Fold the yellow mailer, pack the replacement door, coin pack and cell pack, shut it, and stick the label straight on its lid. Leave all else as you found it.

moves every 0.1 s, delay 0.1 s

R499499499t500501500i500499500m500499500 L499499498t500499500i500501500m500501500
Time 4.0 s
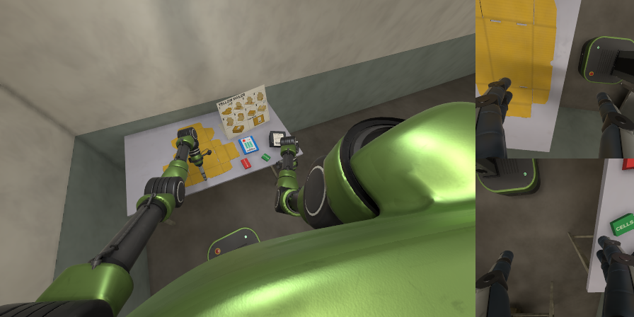C560 R575729358500600500458500591126t500425646i512574647m488574647e551653291 L446711356500600500542500409126t500575645i512426647m488426647e443626290

R492496511502499500500t500509500i500491500m500491500 L493498501502500500500t500491500i500509500m500509500
R480491529506498500500t500512500i500488500m500488500 L483496506504500500500t500488500i500512500m500512500
R467485546510497500500t500511500i500489500m500489500 L474494510507500501500t500489500i500511500m500511500
R458482553511497500500t500510499i500490499m500490499 L469492513508499501500t500489500i500511500m500511500
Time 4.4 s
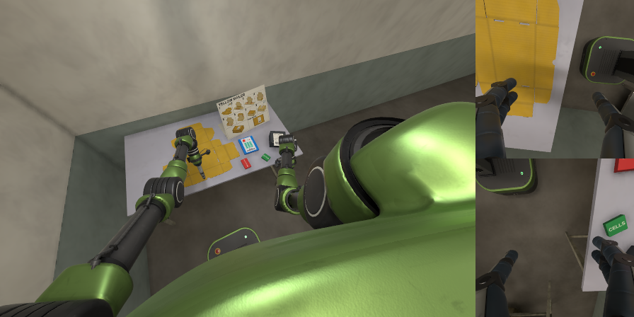C560 R570727365500600505456496590109t500436646i512562647m488562647e550652294 L442711358500600503542503410110t500564646i512437647m488437647e441626290

R453480554512497500500t500511500i500489500m500489500 L467492513508499502500t500489500i500511500m500511500
R451479551511497501500t500511500i500489500m500489500 L466491512508499502500t500489500i500511500m500511500
R448478548511497502500t500512500i500488500m500488500 L466491511508500502500t500489500i500511500m500511500
R446476546511497503500t500511500i500489500m500489500 L466490510508500502500t500489500i500511500m500511500
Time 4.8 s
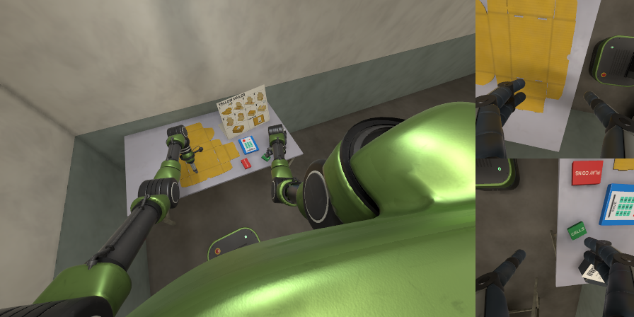C560 R557722380500599515454486588087t500447646i512551647m488551647e548650300 L433709362498599511543511410088t500553646i512448647m488448647e438627289

R443475542511498503500t500511500i500489500m500489500 L466490509508500502500t500489500i500511500m500511500
R441475539510498504500t500511500i500488500m500488500 L466490508508500503500t500489500i500511500m500511500
R439475536510498504500t500501500i500499500m500499500 L465490507508500503500t500493500i500506500m500506500
R438474533509497505500t500510498i500492499m500492499 L465489506507500503500t500491498i500507499m500507499
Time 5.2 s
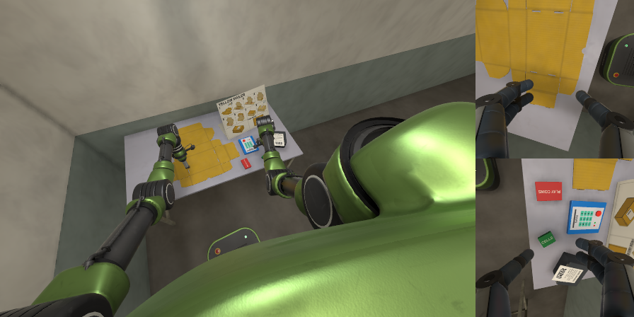C560 R536713396496596528452474584060t500460646i512538647m488538647e541646310 L421705366495598521542521412061t500539646i512462647m488462647e433628286

R436473529509497505500t500504500i500496500m500496500 L465489505507500503500t500497500i500504500m500504500
R435473526508497505500t500505500i500495500m500495500 L465488504507500503500t500491498i500507499m500507499
R434472523508498506500t500508499i500494499m500494499 L465488503507500504500t500481495i500515497m500515497
R434472520508498506500t500519495i500486497m500486497 L465487503507500504500t500494499i500504499m500504499
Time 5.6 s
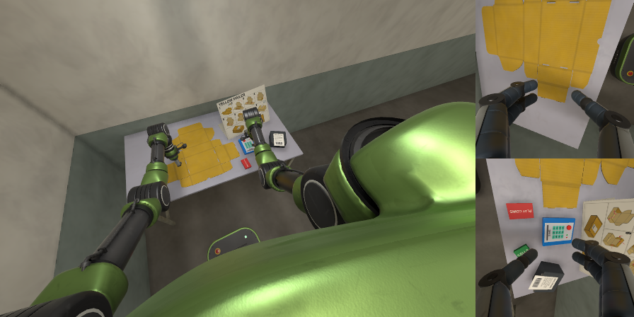C560 R516705406490593536451464579050t500466645i512533647m488533647e534642315 L409702368492596528542529414043t500529644i512469646m488469646e429629284

R433471516507498506500t500500501i500499500m500499500 L465488502507500504500t500505502i500498501m500498501
R432471513507498506500t500494501i500503501m500503501 L465488501507500504500i500493502m500493502
R431470509506498507500 L466487500506499504500
R431470506505498507500 L466487499506499505500
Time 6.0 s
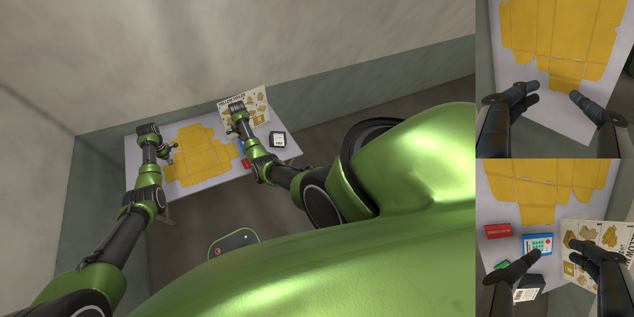C560 R497697411484589542452456576045t500469645i512531646m488531646e528639318 L399699369488593534540536416047t500532646i512468647m488468647e427630283

R431469503505498507500 L466486498506500505500t500501500
R432470500505498507500i500501500m500501500 L466487497506500505500
R432469497504498508500 L466486497506500505500
R432468495504498508500 L466486496505500505500
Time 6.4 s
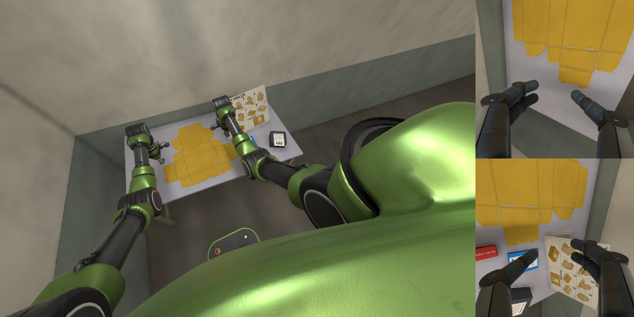C560 R474687412477585547454448572049t500466645i512532647m488532647e520635321 L388695369484590540539543419050t500534646i512467647m488467647e424631280

R446474494503499507500 L473488496504500504500
R466484495502499504500
L494496498
hold
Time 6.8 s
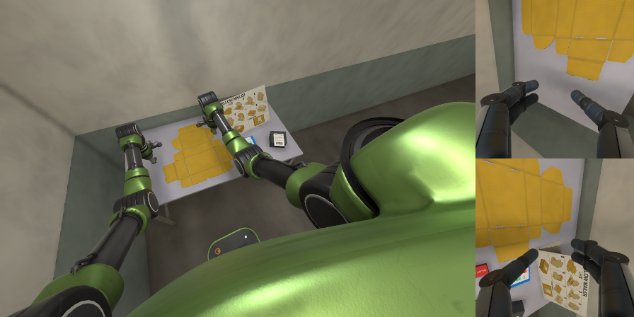C560 R458680411471582549457443570050t500466645i512533647m488533647e513631322 L380691368480588544537548420050t500534646i512467647m488467647e421632279

hold
hold
hold
hold
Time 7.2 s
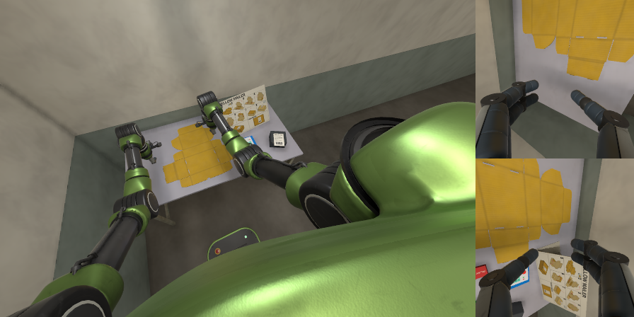C560 R457680411470582549457443570050t500466645i512533647m488533647e512631322 L380691368480588544537548420050t500534646i512467647m488467647e421632278

R501498498 L501499498
L501498498
R502498498
hold
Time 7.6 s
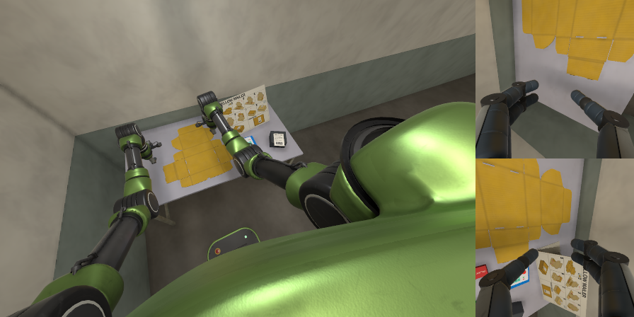C560 R457680410470582549457443570050t500466645i512533647m488533647e513631322 L380691368480588544537548420050t500534646i512467647m488467647e421632278

L501499498
hold
hold
B503499500
B511498499
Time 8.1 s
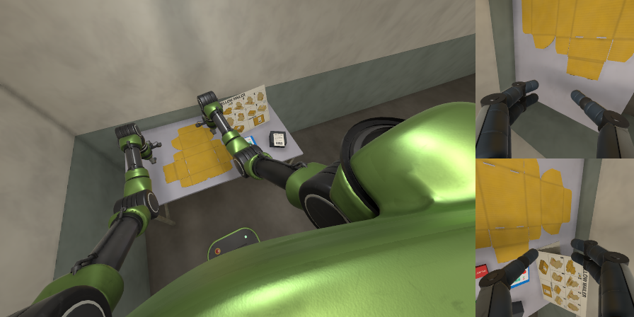C560 R457680410470582549457443570050t500466645i512533647m488533647e513631322 L380691368480588544537548420050t500534646i512467647m488467647e421632278

B522496498
B532494498
B539492497
B543491497
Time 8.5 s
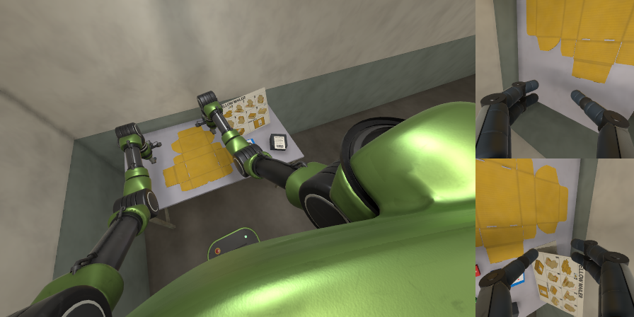C560 R457679412470582549457443570050t500466645i512533647m488533647e512630323 L379691369480587544537548421050t500534646i512467647m488467647e421632279

B544491496
B542491497
B537493497
B529494498
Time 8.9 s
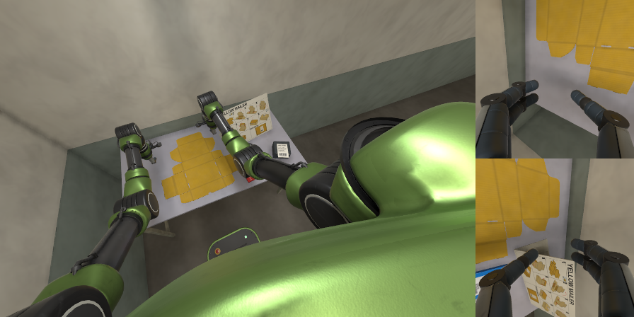C560 R458680410470582548457443570050t500466645i512533647m488533647e513631318 L380691367480588543537548420050t500534646i512467647m488467647e422632275

B519496498
B509498500
hold
hold
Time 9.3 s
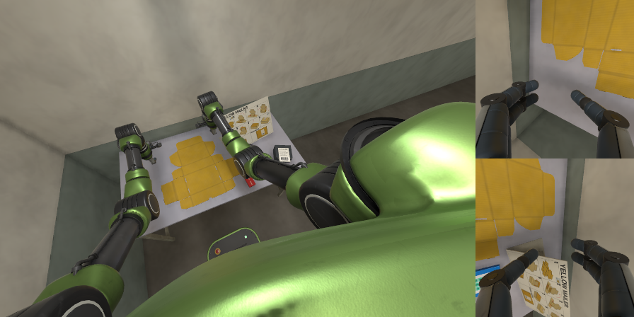C560 R458680409470582548457443570050t500466645i512533647m488533647e513631320 L380691367480588543537548420050t500534646i512467647m488467647e422633276

hold
hold
hold
hold
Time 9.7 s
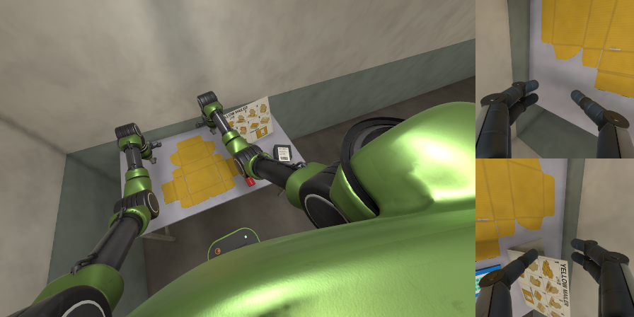C560 R457679411470582549457443570050t500466645i512533647m488533647e512631323 L380691368480588544537548421050t500534646i512467647m488467647e421632279

hold
hold
hold
hold
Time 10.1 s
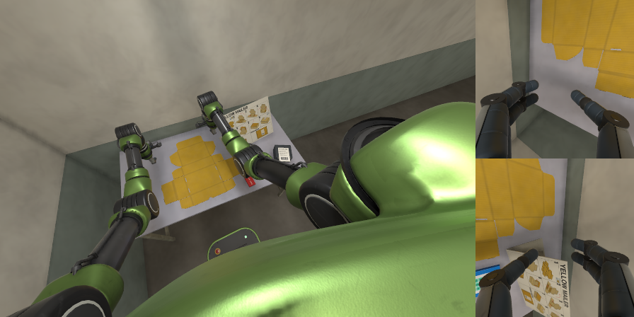C560 R457680410470582549457443570050t500466645i512533647m488533647e513631322 L380691368480588544537548420050t500534646i512467647m488467647e421632278

hold
hold
hold
R501502499 L501502499
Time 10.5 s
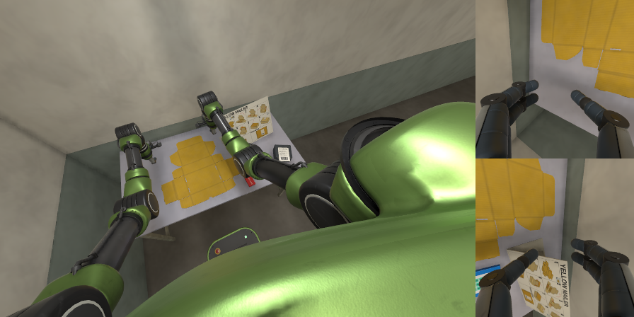C560 R457680410470582549457443570050t500466645i512533647m488533647e513631322 L380691368480588544537548420050t500534646i512467647m488467647e421632278

R501506498e499505502 L501506498e499505502
R501512498e499511502 L501512498e499511502
R501519498e499519502 L501518498e499519503
R501524499e499523503 L501524499e499522503
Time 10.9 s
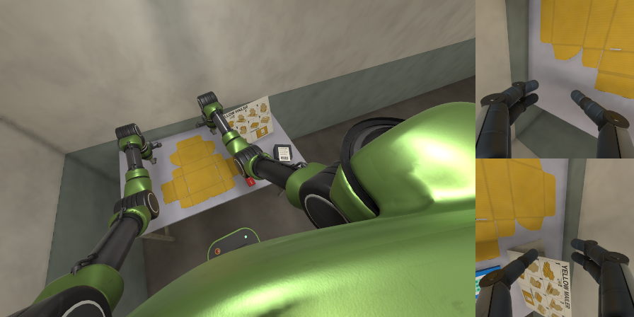C560 R457680410470582549457443570050t500466645i512533647m488533647e513630322 L380691368480588544537548420050t500534646i512467647m488467647e421631278

R501530499e499525502 L500530499e499524503
R501532499e499525502 L500532499e499524503
R501531499e499525502 L501530499e499524503
R501528499e499525502 L501528499e499524503
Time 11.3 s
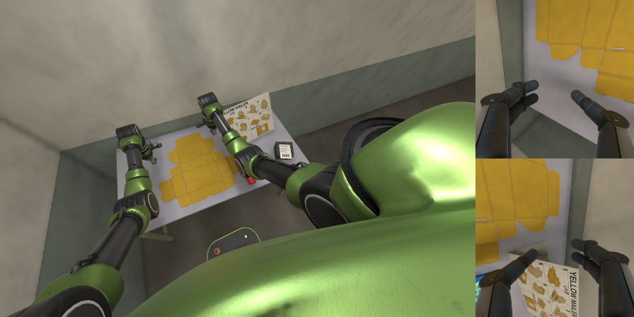C560 R458681410470582549457443570050t500466645i512533647m488533647e513631322 L380693368480588544537548420050t500534646i512467647m488467647e421632278

R501527499e499525503 L501527499e499525503
R501527499e498525503 L501527499e499525503
R500526499e498525503 L501526499e499525503
R500526499e498525502 L501527499e499525502
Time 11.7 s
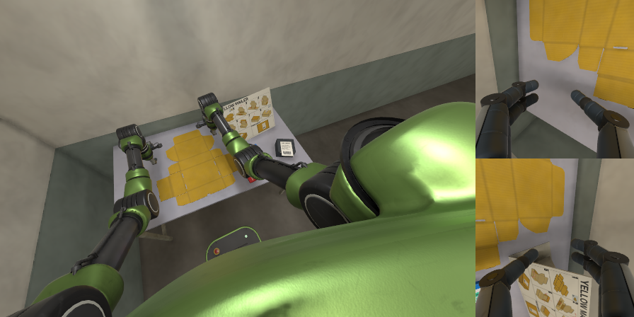C560 R457682410470582549457443570050t500466645i512533647m488533647e513631322 L380693368480588544537548420050t500534646i512467647m488467647e421632278

R500525499e499525502 L501526499e499525502
R501525499e499525502 L501526498e499525502
R501526498e499525502 L501526498e499525502
R501526498e499525502 L500525498e499525502
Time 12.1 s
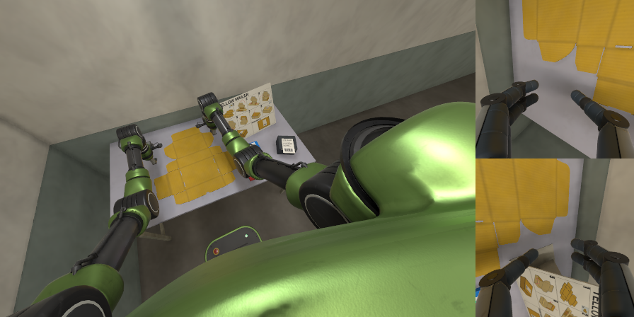C560 R457681410470582549457443570050t500466645i512533647m488533647e513630322 L380693368480588544537548420050t500534646i512467647m488467647e421631278

R501527499e499525502 L500526499e499525503
R501527499e499525502 L500527499e499525503
R501527499e499525503 L501527499e499525503
R501526499e499525502 L501526499e499525503
